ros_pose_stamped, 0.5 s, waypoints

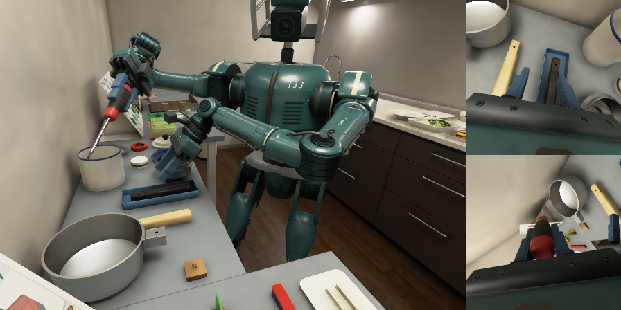R 464 -254 1150, 78 29 -55, -57 0 -82, 29. L 402 -201 959, 51 -44 -74, -65 -76 0, 50. Base. Camera 859 244 1280, -82 -41 -40, -47 88 3
right_pose: {position: {x: 0.4636, y: -0.2536, z: 1.1500}, orientation: {x: -0.669, y: 0.572, z: -0.233, w: 0.413}}
right_gripper: {position: 0.0291}
left_pose: {position: {x: 0.4022, y: -0.2013, z: 0.9587}, orientation: {x: 0.875, y: -0.321, z: 0.339, w: 0.127}}
left_gripper: {position: 0.0503}
base: {forward: 0.0000, left: 0.0000, turn_left: 0.000}

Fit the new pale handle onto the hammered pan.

right_pose: {position: {x: 0.4635, y: -0.2535, z: 1.1506}, orientation: {x: -0.669, y: 0.572, z: -0.233, w: 0.413}}
right_gripper: {position: 0.0012}
left_pose: {position: {x: 0.4517, y: -0.1303, z: 0.9360}, orientation: {x: 0.874, y: -0.325, z: 0.338, w: 0.128}}
